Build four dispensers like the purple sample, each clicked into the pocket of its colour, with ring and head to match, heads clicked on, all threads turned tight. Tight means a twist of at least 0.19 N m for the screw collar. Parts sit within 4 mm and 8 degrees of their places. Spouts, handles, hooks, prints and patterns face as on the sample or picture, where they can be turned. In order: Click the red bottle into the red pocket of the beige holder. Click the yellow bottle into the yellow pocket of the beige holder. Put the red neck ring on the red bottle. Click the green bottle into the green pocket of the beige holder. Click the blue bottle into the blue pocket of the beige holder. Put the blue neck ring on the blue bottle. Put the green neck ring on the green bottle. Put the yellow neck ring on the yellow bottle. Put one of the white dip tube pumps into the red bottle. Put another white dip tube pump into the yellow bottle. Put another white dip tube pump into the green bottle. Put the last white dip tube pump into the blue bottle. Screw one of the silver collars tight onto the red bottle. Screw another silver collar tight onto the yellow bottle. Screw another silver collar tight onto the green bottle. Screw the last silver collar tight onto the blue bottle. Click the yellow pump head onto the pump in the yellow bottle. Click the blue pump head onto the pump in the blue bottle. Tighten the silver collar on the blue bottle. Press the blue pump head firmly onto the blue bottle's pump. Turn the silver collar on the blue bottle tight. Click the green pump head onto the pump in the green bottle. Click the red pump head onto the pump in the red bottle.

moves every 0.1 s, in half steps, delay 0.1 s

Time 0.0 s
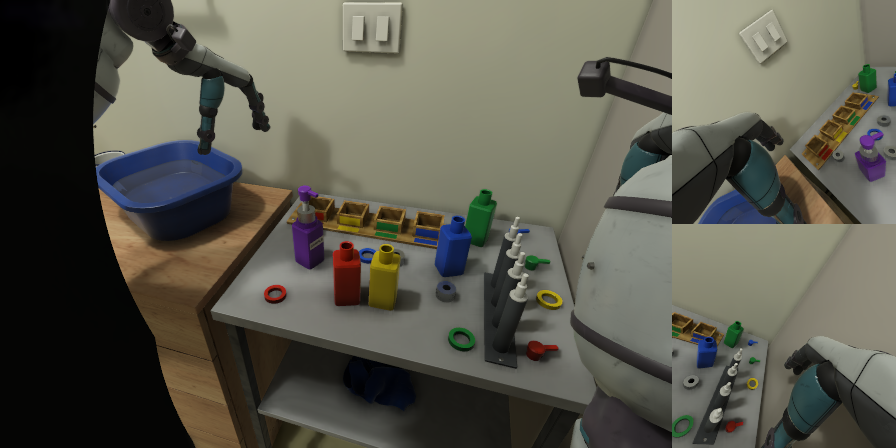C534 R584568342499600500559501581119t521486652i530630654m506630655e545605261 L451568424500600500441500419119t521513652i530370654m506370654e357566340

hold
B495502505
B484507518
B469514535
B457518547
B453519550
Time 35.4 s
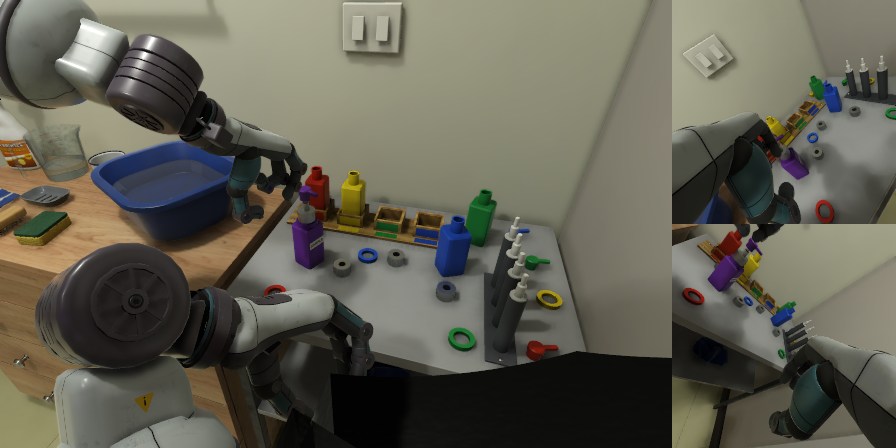C534 R495601312534592483568488573050t522523654i530593655m506593654e486626220 L472586381503600503438504421028t525476633i524408635m509446593e346493366

L493610486500494500500t499500500e556506533
L499604494e564504536
L499594498e565504534
L500572500e547512524
L500554500e532520516
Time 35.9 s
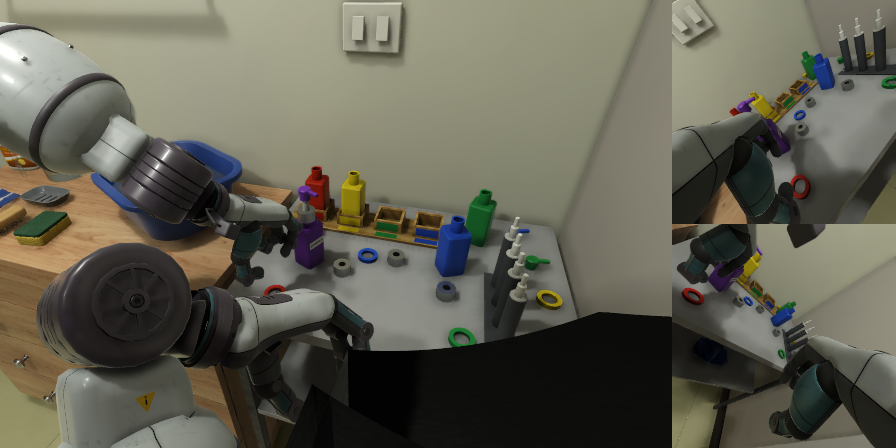C534 R496601312534592483568488573050t522523654i530593655m506593654e486626220 L470614377503600503441504419028t524476633i524408635m509446593e358496374

L500530500e518512509
L500514500e514498507
hold
L500500500
hold
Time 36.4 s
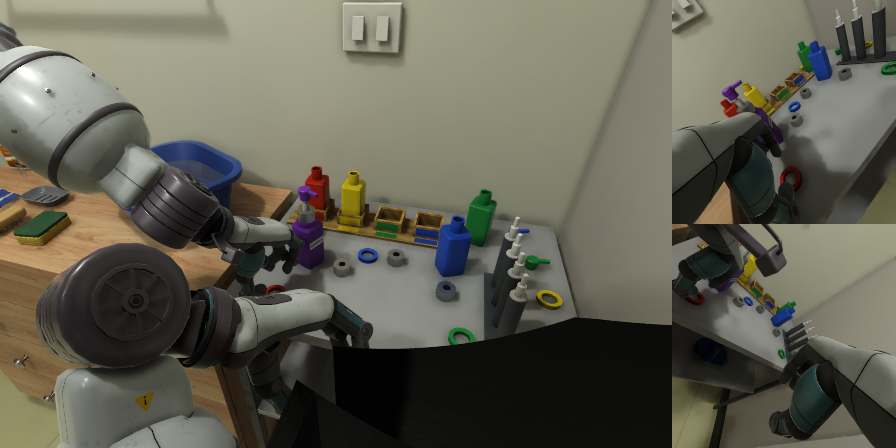C534 R496601312534592483568488573050t522523654i530593655m506593654e486626220 L470621377503600503441504419028t524476633i524408635m509446593e364497377

hold
L498508501
L497514499498500501500
L495520498
L497520499498500501500
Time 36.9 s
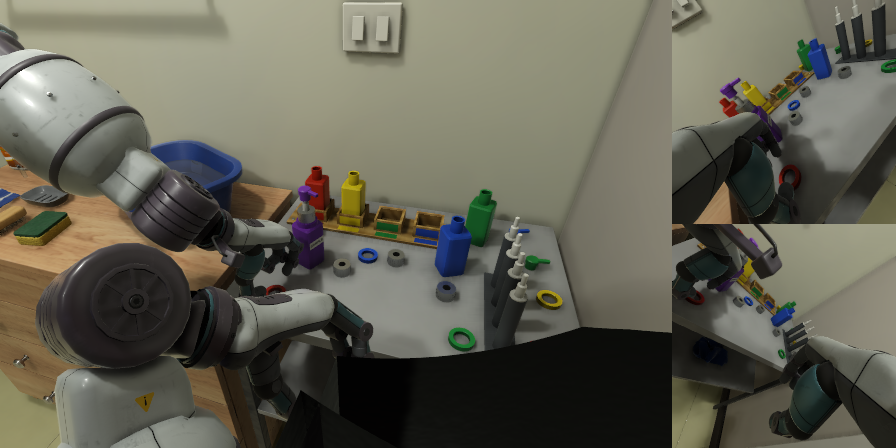C534 R496601312534592483568488573050t522523654i530593655m506593654e486626220 L470623377502600502441503419028t524476633i524408635m509446593e364499377

L497526499
L500528500
L500524500e514508507
L500514500e519496507
L500506500
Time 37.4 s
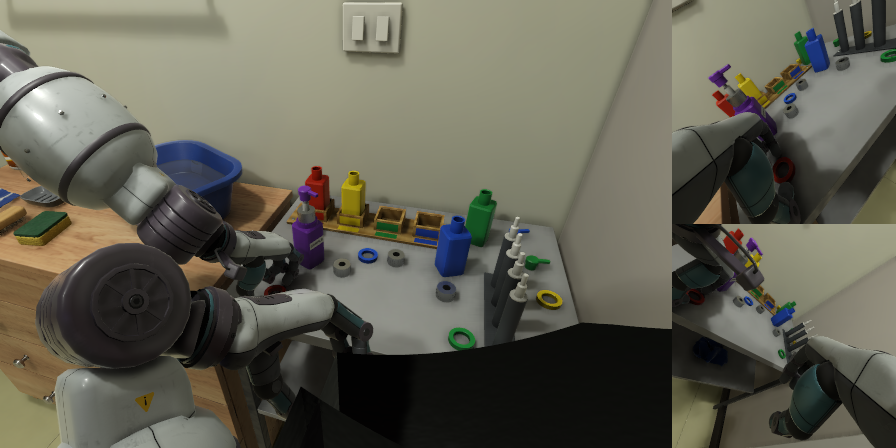C534 R496601312534592483568488573050t522523654i530593655m506593654e486626220 L469629377502600501441502419028t524476633i524408635m509446593e366502378

hold
hold
hold
Lt500499501i500501501
Lt500495500i500505500
L500502500
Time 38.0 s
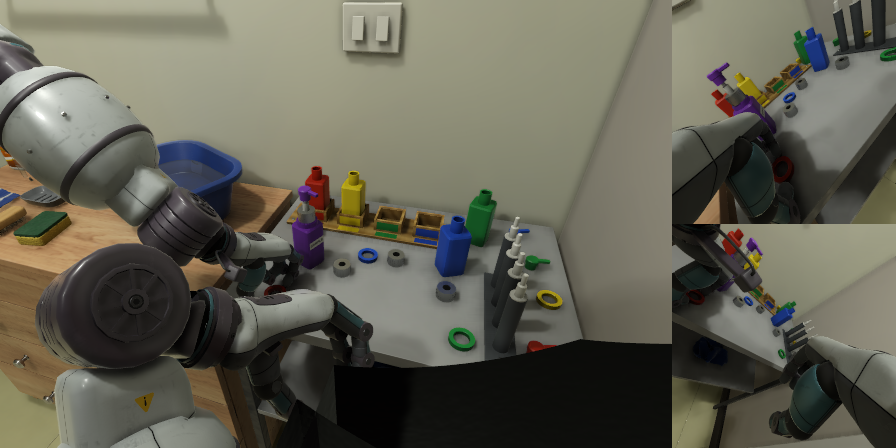C534 R496601312534592483568488573050t522523654i530593655m506593654e486626220 L469629377502600501441502419028t524475633i525408635m509446593e367501378

Lt500495500i500505500
Li500505500
hold
Lt500502500i500501500
Lt500500499i500501499m500500497
Lt500499499i500502499m500501496
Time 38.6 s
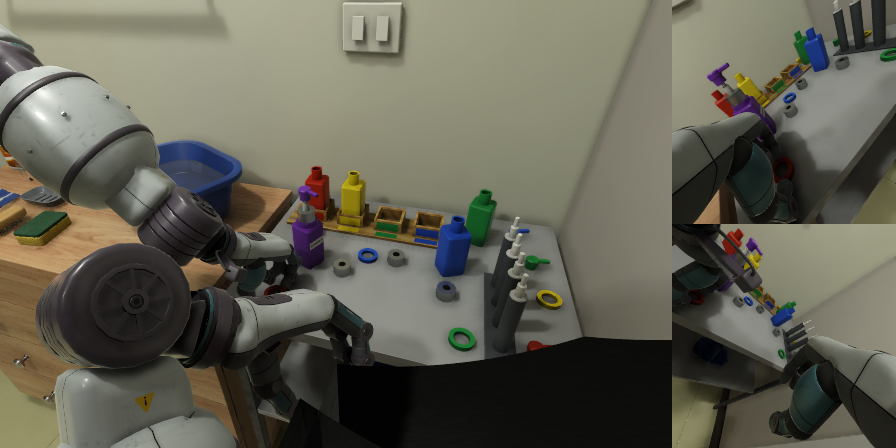C534 R496601312534592483568488573050t522523654i530593655m506593654e486626220 L469629377502600501441502419021t524472633i525414635m509446593e367501378

Lt501497499i501503499
Li500503500m500500496
Lt500498500m500500496
Lt500498500m500500496
L500498500m500500496
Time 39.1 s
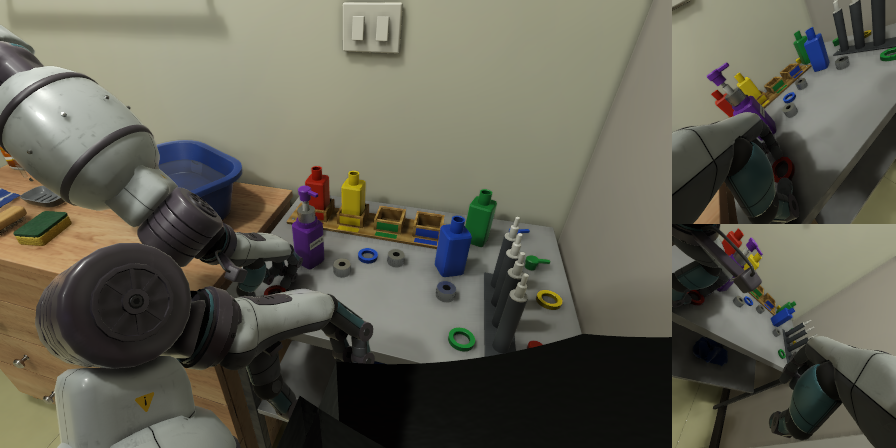C534 R496601312534592483568488573050t522523654i530593655m506593654e486626220 L469629376502600502441502419019t525470633i525415635m509446587e367501378

L498486501
L496470502i501504499m500500497
L488442508m500499497
L477420517
L465408534
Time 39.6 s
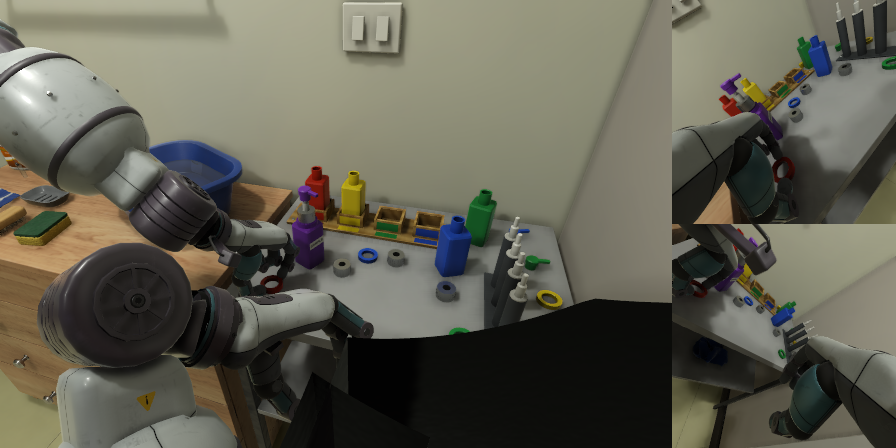C534 R496601312534592483568488573050t522523654i530593655m506593654e486626220 L467619378502600502441503419019t525470633i526415635m509445581e361493375

L455412550
L457420569e445424453
L466428582
L487440595499500503500
L504450602
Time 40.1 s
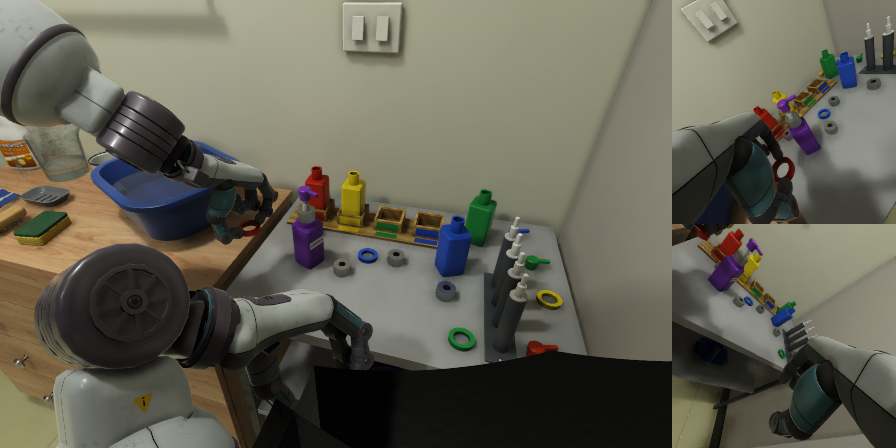C534 R495601312534592483568488573050t522523654i530593655m506593654e486626220 L458600394502600501441503419019t525470633i526415635m509445581e349479366

L526460605
L542468602
L555478598
L564484593e588480531
L571492590e572514535
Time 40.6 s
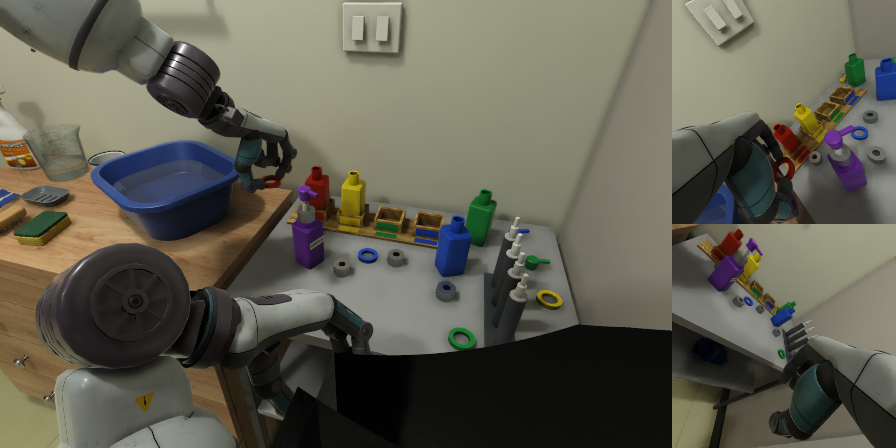C534 R496601312535592483568488573050t522523654i530593655m506593654e486626220 L469591422501600501441501419019t525470633i526415635m509445581e369464370

L576496586e553546537
L569504580e537564536
L560508571e526572532
L542518551e515572526
L524526531e509554518
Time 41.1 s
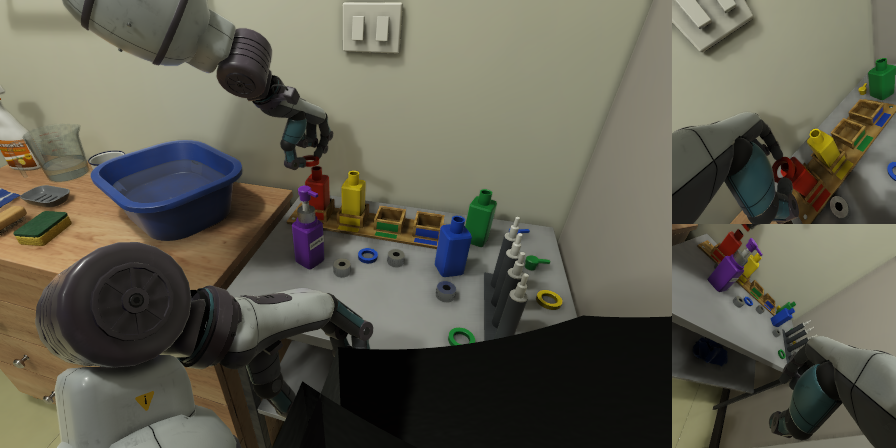C534 R496601312534592483568488573050t522523654i530593655m506593654e486626220 L485591441501600501441501419019t525470633i526415635m509445581e380474377

L508518516
L500512504
hold
hold
hold
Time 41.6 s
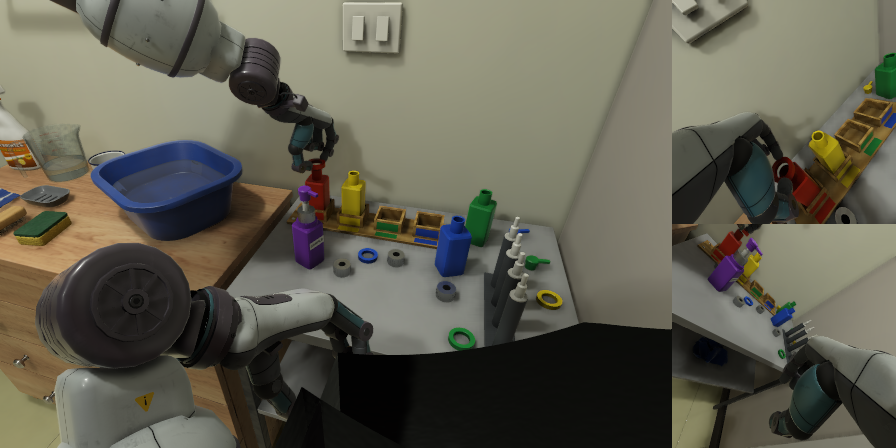C534 R496601312534592483568488573050t522523654i530593655m506593654e486626220 L487595443501600502441502419019t525470633i526415635m509445581e381481380

L498504501501500497500
L497510504503500496500
L497518504
L498526501
L500530500
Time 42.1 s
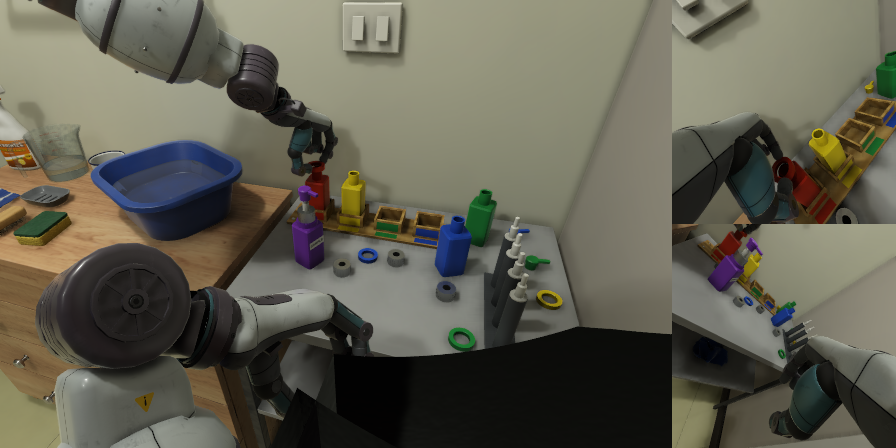C534 R495601312534592483568488573050t522523654i530593655m506593654e486626220 L486597444503600503441504419019t525470633i526415635m509445581e380483380

L500528500
L500522500
L500514500
L501506502
hold
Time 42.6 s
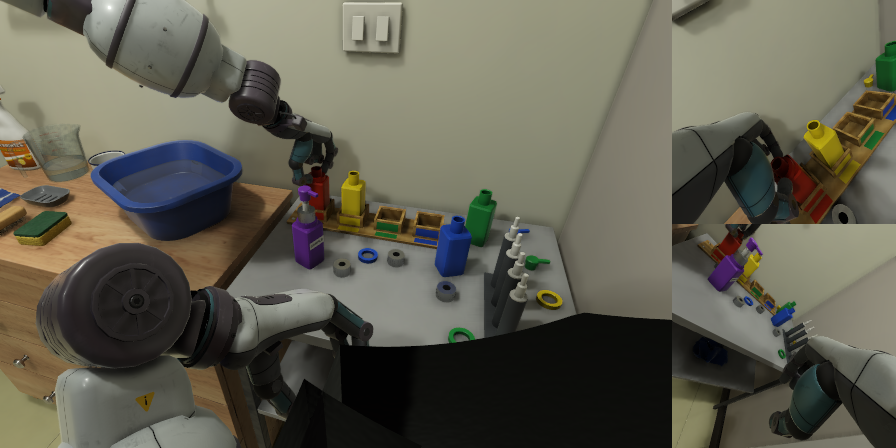C534 R496601312534592483568488573050t522523654i530593655m506593654e486627220 L486603444503600503441504419019t525470633i526415635m509445581e381487381

hold
hold
L499504498
L499508498
L500510500
L500500500
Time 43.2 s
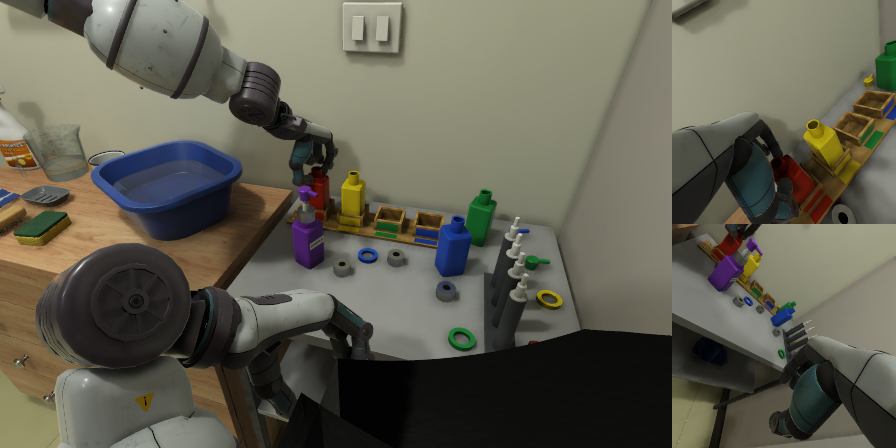C534 R496601312534592483568488573050t522523654i530593655m506593654e486626220 L486604444503600503441504419019t525470633i526415635m509445581e381487381

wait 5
Lt500499500i500502499
Lt500500499i500501500
Lt500501500i500499500
hold
Lt500502500i500499500
L500500500t500502500i500499500
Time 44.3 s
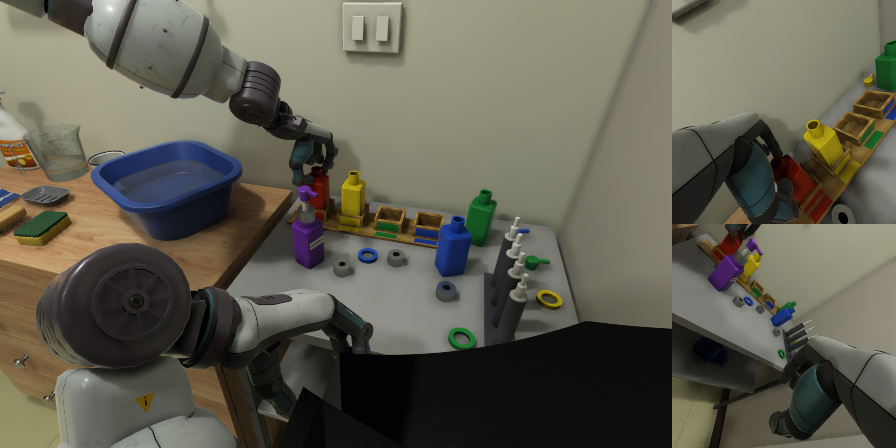C534 R496601312534592483568488573050t522523654i530593655m506593654e486626220 L486603444503600503441504419022t524471633i526413635m509445581e381487381

L500500500500498500500t500504500i500496500
hold
Lt500501500m500500501
Li499499500m500501505
Li499500500m500500507
L500498500m500500509
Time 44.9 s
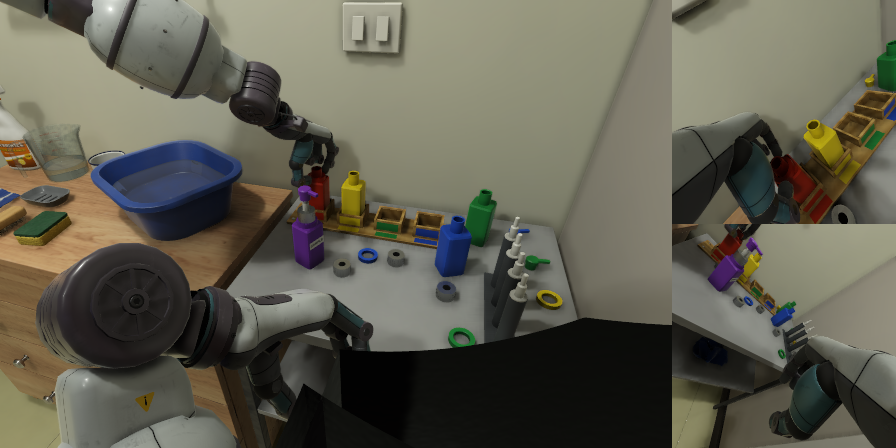C534 R496601312534592483568488573050t522523654i530593655m506593654e486626220 L486603444503600503442504419026t524474633i525409635m509445582e381487381

L500486500m500500507
L500468500
L499438498500502500500m500500502
L495416494m500500501
L477410475500504500500
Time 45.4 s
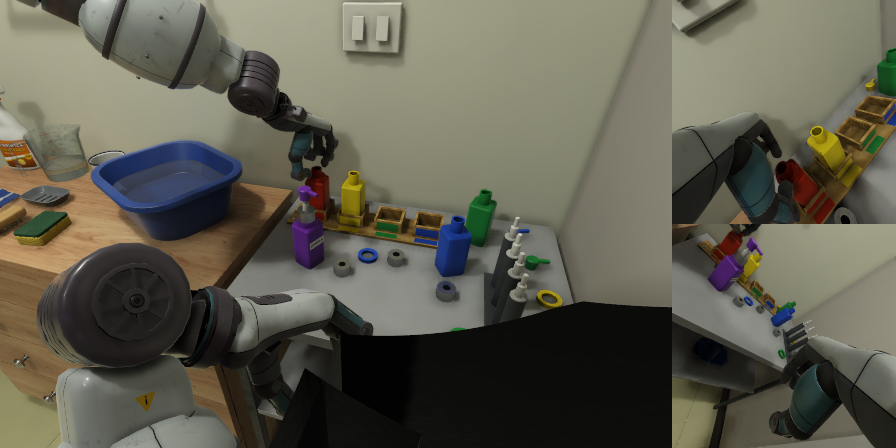C534 R496601312534592483568488573050t522523654i530593655m506593654e486627220 L486597444503600503442504419026t524474633i525409635m509446592e380483380

L459418455499506503500
L441432437499508503500
L434446427496508502500
L429462421496510502500
L426470418497510504500e399498446
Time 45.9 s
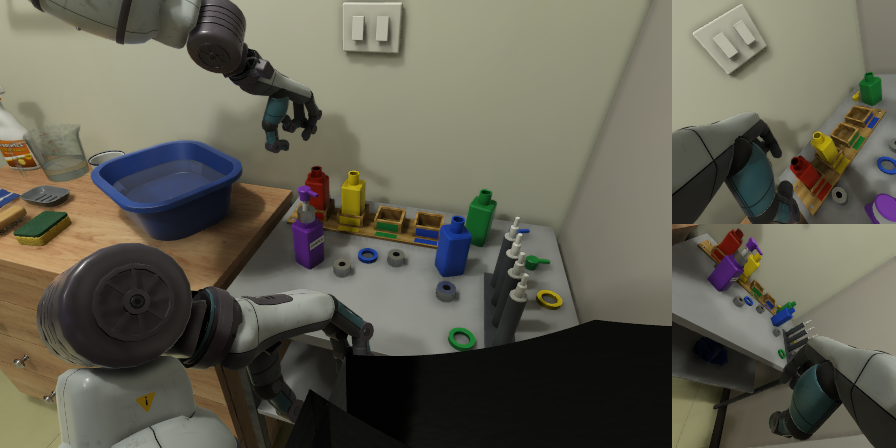C534 R496601312534592483568488573050t522523654i530593655m506593654e486626220 L476577432502600503438504422026t524474633i525409635m509446593e363471370

L425478416497510504500
L423482417496508502500
L425484416496508502500
L423490417497508504500
L430496423497508504500
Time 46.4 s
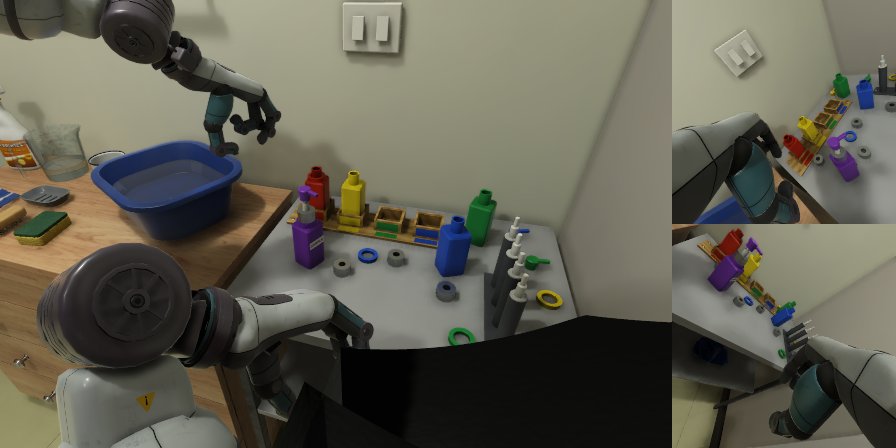C534 R496601312534592483568488573050t522523654i530593655m506593654e486626220 L457571411502600502432502427026t524474633i525409635m509446593e337474355

L439504432496506502500
L456512450496504502500
L472516469
L487514486499502503500
L496510495
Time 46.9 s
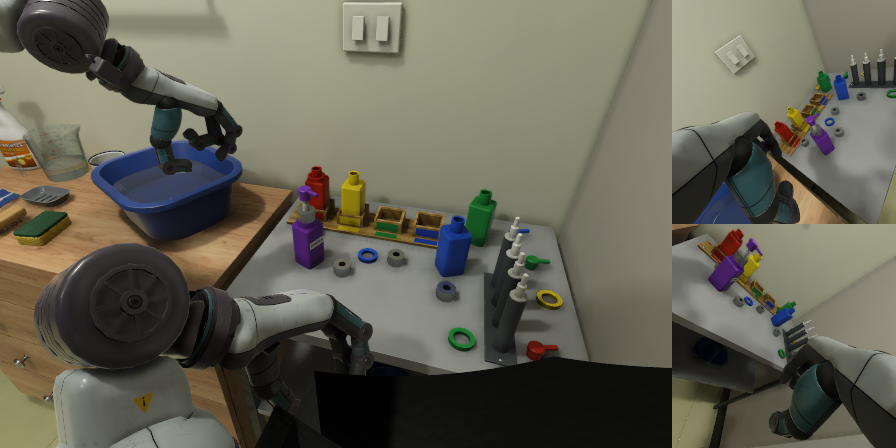C534 R495601312534592483568488573050t522523654i530593655m506593654e486626220 L443572395501600500428501430026t524474633i525409635m509446593e318487341

hold
hold
hold
hold
L498502501
hold
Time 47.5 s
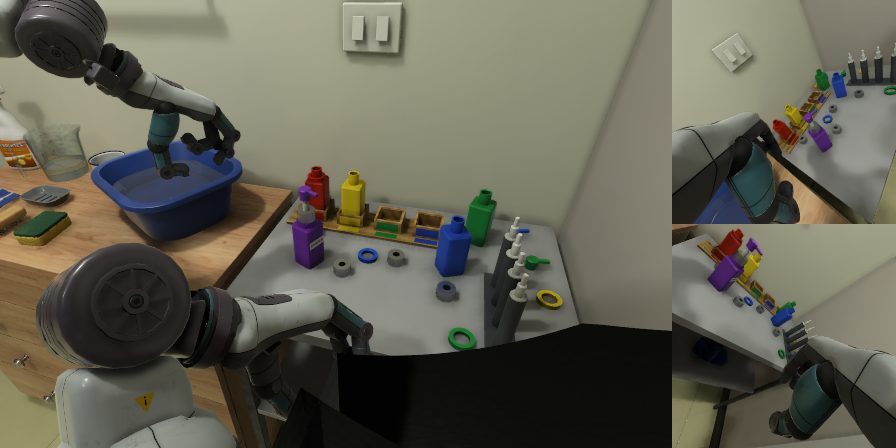C534 R496601312534592483568488573050t522523654i530593655m506593654e486626220 L442573395500600500428500431026t524474633i525409635m509446593e318486341

L496500502
L494498501500498500500
L494498501
L492498502500498500500
L491498504e497496495
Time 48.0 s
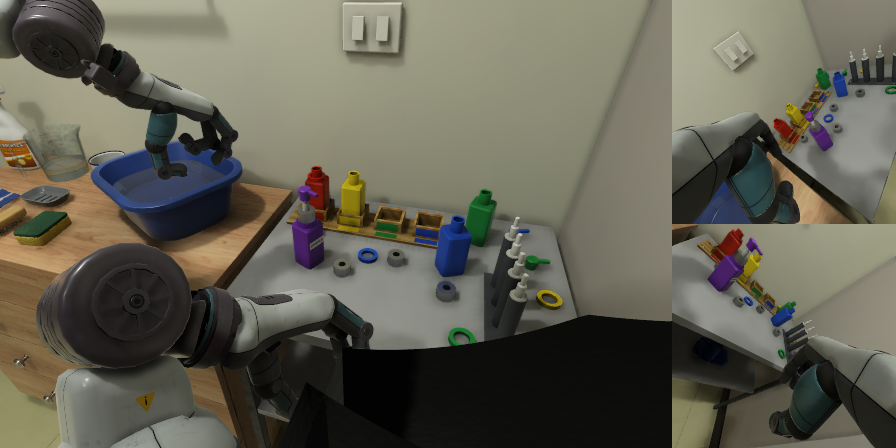C534 R496601312534592483568488573050t522523654i530593655m506593654e486626220 L441573395500600500428500430026t524474633i525409635m509446593e317488339

L491498504500498500500e497496495
L491498504e497498495
L488498503501496502500e495502494
L486496504e494500492
L484498503e492498488
